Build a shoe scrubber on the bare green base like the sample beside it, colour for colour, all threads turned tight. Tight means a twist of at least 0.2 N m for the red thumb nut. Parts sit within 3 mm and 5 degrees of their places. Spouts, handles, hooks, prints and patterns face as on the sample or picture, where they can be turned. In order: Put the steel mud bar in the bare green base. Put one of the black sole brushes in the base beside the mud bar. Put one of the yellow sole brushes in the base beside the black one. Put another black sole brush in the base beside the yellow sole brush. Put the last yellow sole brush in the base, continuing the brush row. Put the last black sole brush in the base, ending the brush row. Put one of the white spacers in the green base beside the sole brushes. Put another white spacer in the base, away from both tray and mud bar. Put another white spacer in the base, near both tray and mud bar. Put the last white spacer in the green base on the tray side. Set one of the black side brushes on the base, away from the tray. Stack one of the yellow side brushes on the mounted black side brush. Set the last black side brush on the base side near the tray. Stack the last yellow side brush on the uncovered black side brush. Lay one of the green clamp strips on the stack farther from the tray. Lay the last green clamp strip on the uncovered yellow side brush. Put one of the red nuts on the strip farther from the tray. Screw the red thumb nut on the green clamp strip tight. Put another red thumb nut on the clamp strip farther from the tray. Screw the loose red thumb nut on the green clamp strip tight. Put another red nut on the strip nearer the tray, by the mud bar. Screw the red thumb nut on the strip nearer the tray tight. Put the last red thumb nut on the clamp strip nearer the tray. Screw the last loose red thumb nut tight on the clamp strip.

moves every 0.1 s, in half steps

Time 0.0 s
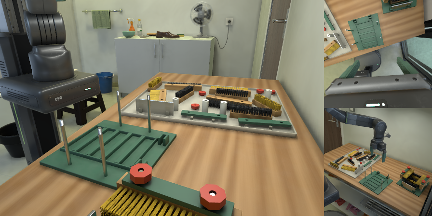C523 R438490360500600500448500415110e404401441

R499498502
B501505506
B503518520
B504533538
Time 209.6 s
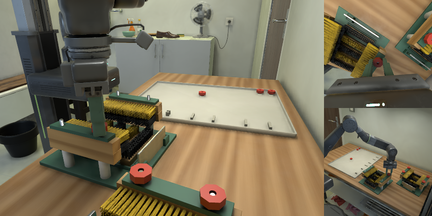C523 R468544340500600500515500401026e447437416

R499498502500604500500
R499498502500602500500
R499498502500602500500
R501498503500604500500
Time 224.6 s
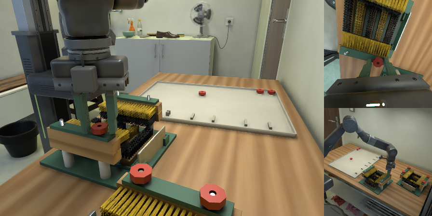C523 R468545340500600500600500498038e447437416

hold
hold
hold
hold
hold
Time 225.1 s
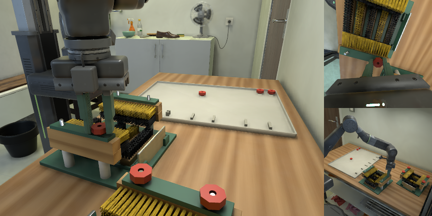C523 R468545340500600500600500498027e447437416

R499498502500544500500
R499498502500588500500
R499498502500602500500
R499498502500602500500
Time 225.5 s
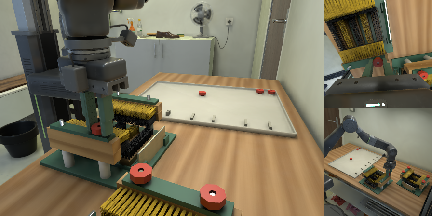C523 R468545340500600500585500448027e447437416

R499498502500602500500
R499498502500602500500
R499498502500604500500
R499498502500604500500
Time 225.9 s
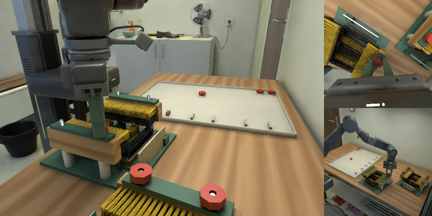C523 R468545340500600500514500401027e447437416

R499498502500602500500
R499498502500602500500
R499498502500602500500
R499498502500604500500
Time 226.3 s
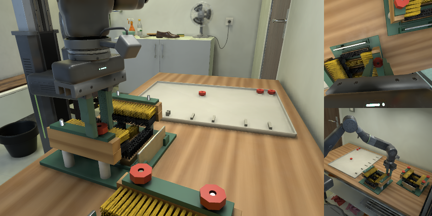C523 R468545340500600500440500420027e447437416

R499498502500604500500
R499498502500602500500
R498498504500602500500
R498498504500602500500
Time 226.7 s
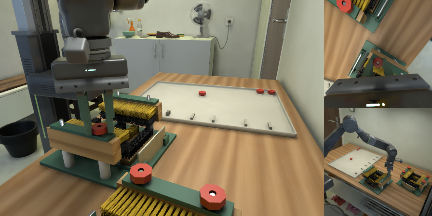C523 R468545340500600500401500486027e447437416

R498498504500602500500
R499498502500604500500
R499498502500604500500
R499498502500602500500
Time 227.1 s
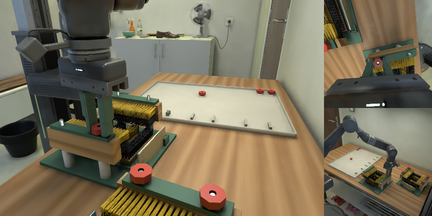C523 R468545340500600500415500552027e447437416

R499498502500602500500
R499498502500604500500
R499498502500604500500
R499498502500602500500
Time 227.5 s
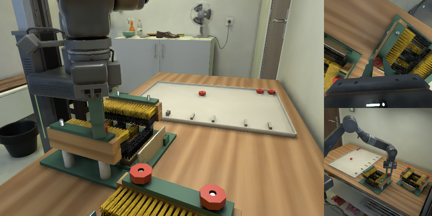C523 R468545340500600500477500597027e447437416

R499498502500602500500
R499498502500602500500
R499498502500602500500
R499498502500596500500
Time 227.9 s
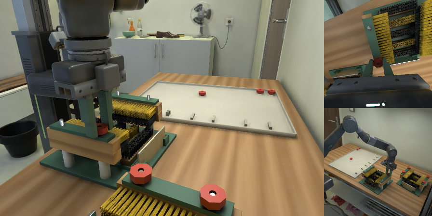C523 R468545340500600500559500581027e447437416

R499498502500560500500
hold
R499498502500504500500
hold
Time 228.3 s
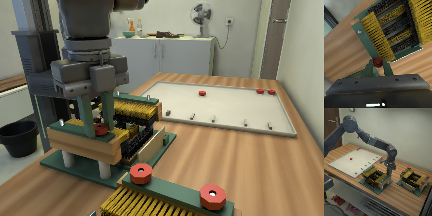C523 R468545340500600500573500569027e447437416

hold
R499498502500498500511
hold
hold
hold
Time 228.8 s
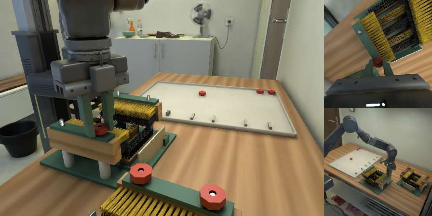C523 R468545340500600500572500569030e447437416

hold
hold
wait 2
R499498502498458499500
R499498502498414499500
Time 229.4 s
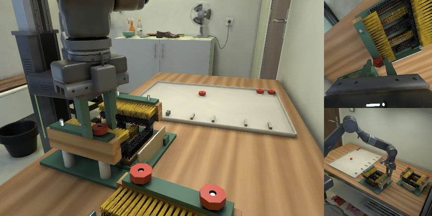C523 R468545340500600500563500578038e447437416

R498496504500398500500
R498498504500398500500
R499498502500398500500
R499498502500396500500
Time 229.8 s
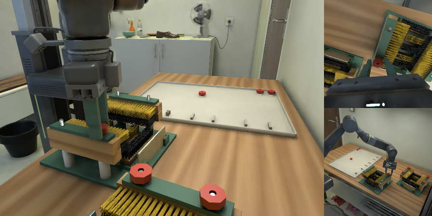C523 R468545340500600500490500600038e447437416

R499498502500396500500
R498498504500398500500
R498498504500398500500
R499498502500398500500
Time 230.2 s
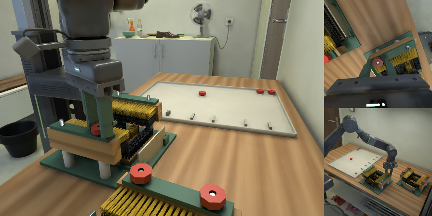C523 R468545340500600500422500563038e447437416

R499498502500398500500
R499498502500398500500
R499496502500398500500
R499498502500396500500
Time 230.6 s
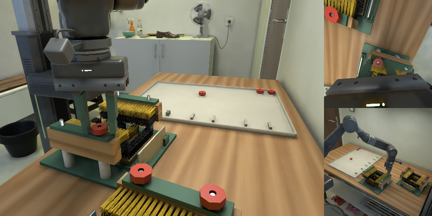C523 R468545340500600500400500490038e447437416

R499498502498396499500
R499498502498398499500
R496496503500398500500
R498498504500398500500
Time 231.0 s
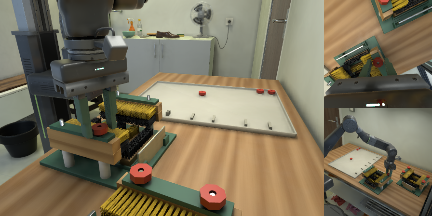C523 R468545340500600500437500422038e447437416

R499498502500398500500
R499498502499396502500
R499498502498396499500
R499498502500398500500
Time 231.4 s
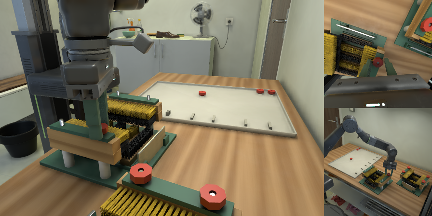C523 R468545340500600500511500401038e447437416

R497498501500398500500
R499498502500398500500
R499496502498398499500
R501496503498398499500
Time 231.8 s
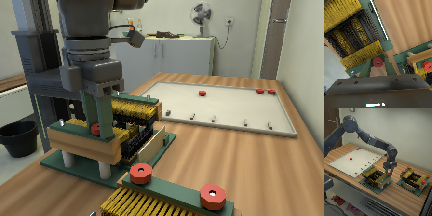C523 R468545340500600500577500437038e447437416

R498498504500398500500
R498500504500404500500
R499498502500440500500
hold
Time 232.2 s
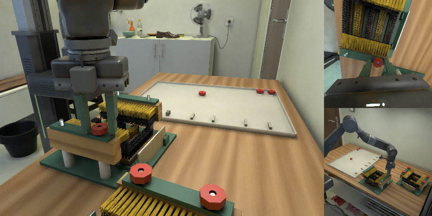C523 R468545340500600500600500496038e447437416

hold
R499498502498500499478
hold
R498498504500500500500
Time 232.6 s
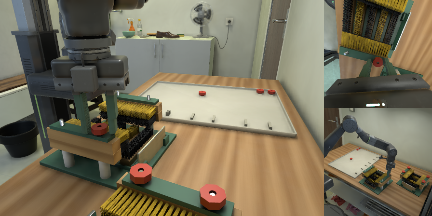C523 R468545340500600500600500497034e447437416

hold
hold
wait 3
R498498504500542500500
R498498504500586500500
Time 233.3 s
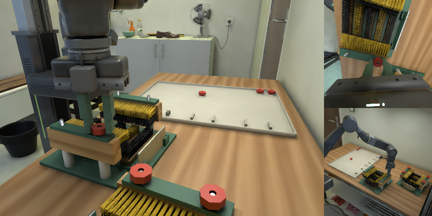C523 R468545340500600500599500485026e447437416

R498498504500600500500
R499498502500600500500
R499498502500602500500
R499498502501602498500
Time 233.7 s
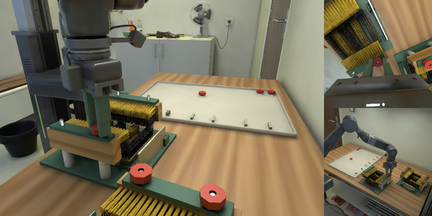C523 R468545340500600500561500420026e447437416

R499498502501600498500
R499498502501600498500
R499498502500600500500
R499498502500594500500
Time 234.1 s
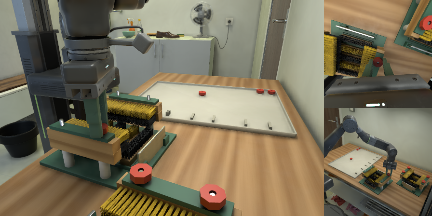C523 R468545340500600500489500401026e447437416

R499498502498558499500
R499498502498520499500
hold
hold
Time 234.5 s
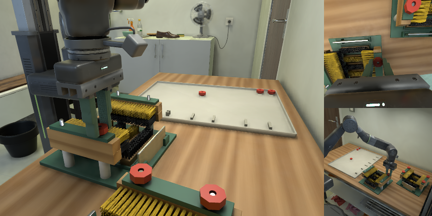C523 R468545340500600500463500407026e447437416

R499498502498544499500
R499498502498588499500
R499498502498604499500
R499498502498604499500
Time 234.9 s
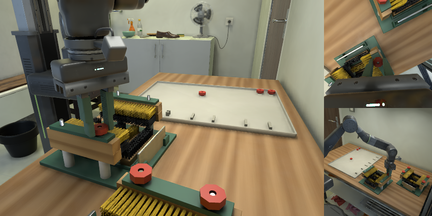C523 R468545340500600500421500439026e447437416

R499498502498604499500
R499498502498598499500
R499498502498560499500
R499498502500520500500
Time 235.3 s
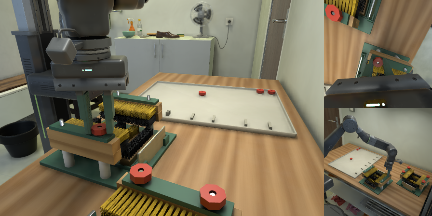C523 R468545340500600500400500499026e447437416

hold
hold
R499498502498544499500
R499498502500590500500
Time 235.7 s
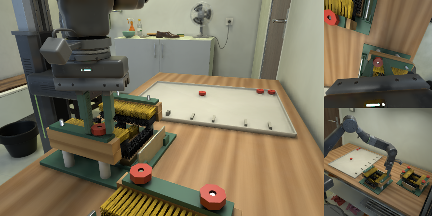C523 R468545340500600500401500514026e447437416

R499498502500604500500
R497498501500604500500
R497498501500604500500
R497498501500598500500
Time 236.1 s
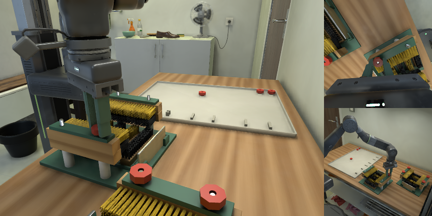C523 R468545340500600500440500580026e447437416

R499498502500562500500
hold
hold
hold
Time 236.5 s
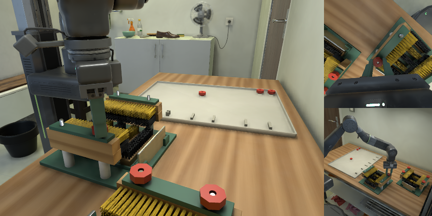C523 R468545340500600500464500593026e447437416

R497498501500544500500
R497498501500588500500
R497498501500602500500
R499498502500604500500
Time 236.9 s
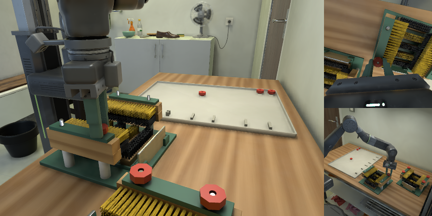C523 R468545340500600500514500599026e447437416

R499498502500606500500
R498498504500600500500
R498498504500564500500
hold
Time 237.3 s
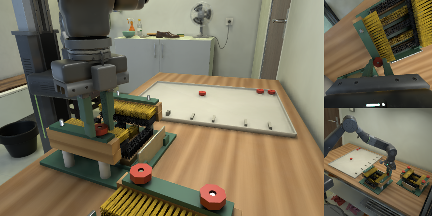C523 R468545340500600499570500571027e447437416

hold
hold
R499498502500506500511
hold
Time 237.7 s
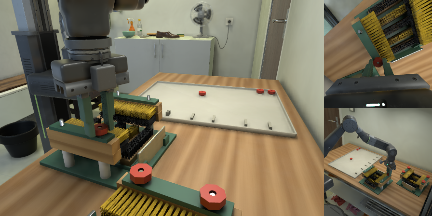C523 R468545340500600499572500570026e447437416

hold
hold
hold
hold
R496498503500500500500
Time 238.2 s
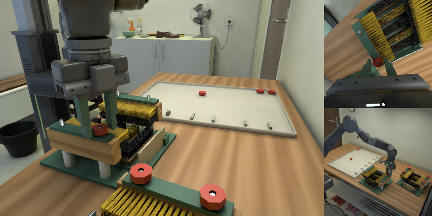C523 R468545340500600500573500568037e447437416

hold
R499498502
hold
hold
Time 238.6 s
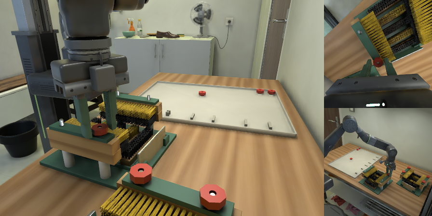C523 R468545340500600500573500569037e447437416

hold
R498488504
R500474504
R504462511500496500500
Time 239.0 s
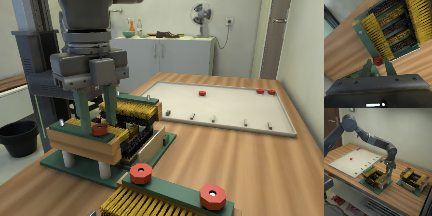C523 R468542340500600500572500569037e447436417

R509458522500488500503
R519470540500480500500
R529486556500472500500
R533496566500466500500
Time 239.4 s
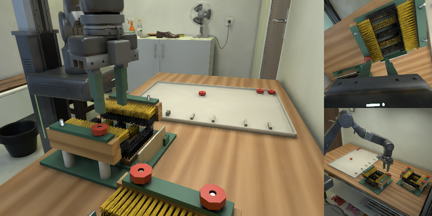C523 R473537350500600500559500581040e447430423

R534498569500464500500
R535498570500464500500
R537498571500464500500
R536500573501464498500
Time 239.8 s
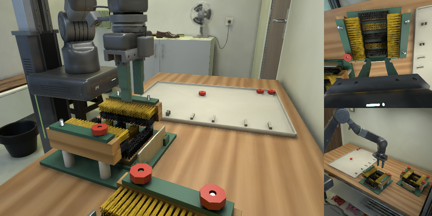C523 R481537363500600499538501593040e450424433

R534500572501464498500
R535498570500464500500
R535500570502464501500
R535500570500464500500
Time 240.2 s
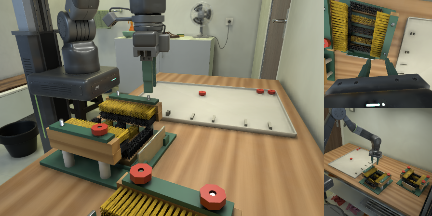C523 R490537380500600500507500600040e453420441

R535500570500464500500
R536504573500464500500
R534510572500464500500
R534516572500464500500
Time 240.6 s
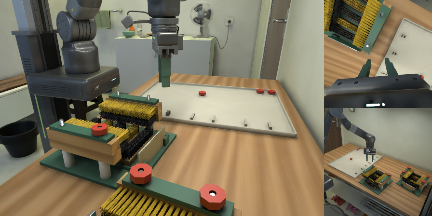C523 R498539396500600499479501598040e457418449

R535520570501464498500
R535522570503464499500
R535522570500464500500
R535520570500464500500
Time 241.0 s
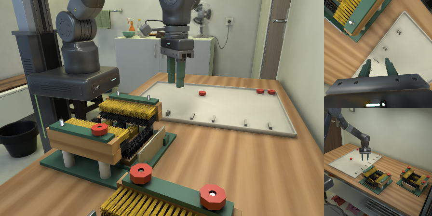C523 R506544411500600499453500588040e462418456

R534520572500464500500
R535522570501464498500
R535522570501462498500
R535520570500464500500
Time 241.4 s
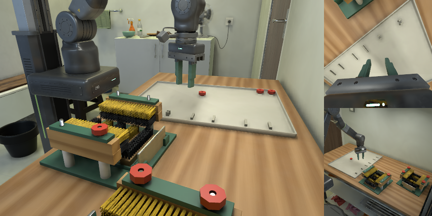C523 R515549426500600499430500571040e468419463

R535520570500464500500
R535522570500464500500
R535522570502464501500
R535520570503464499500
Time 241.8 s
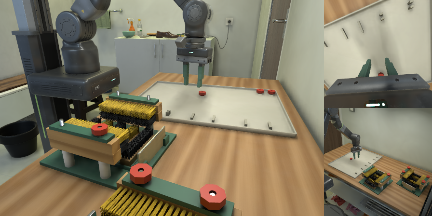C523 R523554442499600500413500549040e474422471

R534520567501464498500
R534520567500464500500
R536520568500464500500
R531520561501468498500
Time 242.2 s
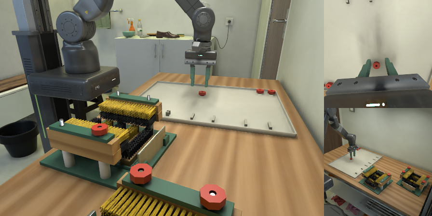C523 R531559457500600499403500523040e480426479

R524518551501474498500
R517514535500482500500
R510510520500488500500
R504504511
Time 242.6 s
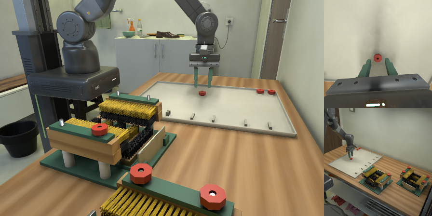C523 R535562464500600499401500511040e484429484

hold
hold
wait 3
R497500496
hold
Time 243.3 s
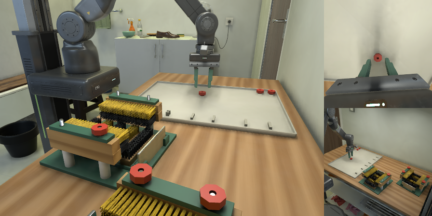C523 R535563464500600500401500511040e484429484

hold
hold
R499506497
R501514498
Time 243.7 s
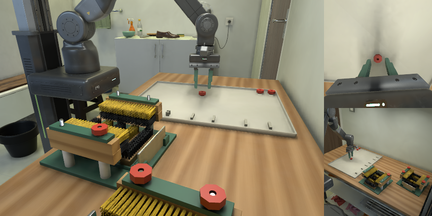C523 R535564463500600500401500511040e484429484

R501524498
R498528499
R498524499
R498516499
